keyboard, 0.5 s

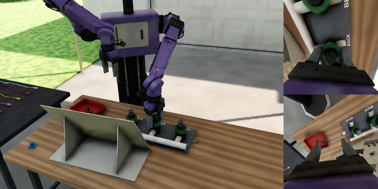R -192 544 1222, 0 100 0, 72 0 -69, 67. L 23 734 1031, 0 100 0, 75 -1 66, 57. Base. Camera 799, -3 49 87, 100 6 0

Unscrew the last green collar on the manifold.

L> r1 s1 q24 x15
